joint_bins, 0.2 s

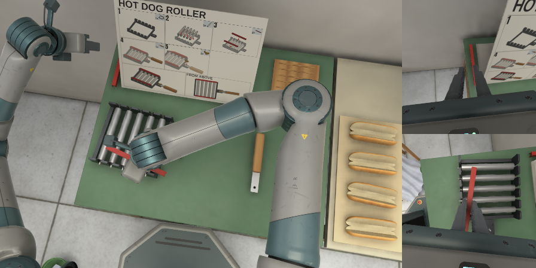R joints 91 8 -96 125 -107 72 48, 406 127 940, 10 30 -95, 95 -31 0, 12. L joints 54 40 -28 105 -125 101 38, 706 301 1014, 47 -16 -87, -2 -99 17, 23. Torso joints 702. Base. Camera 208 -88 1911, 29 4 -96, 13 -99 -1

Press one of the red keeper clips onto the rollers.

124 117 125 116 130 124 108 0 128 128 128 128 128 128 128 46 128 128 128 128
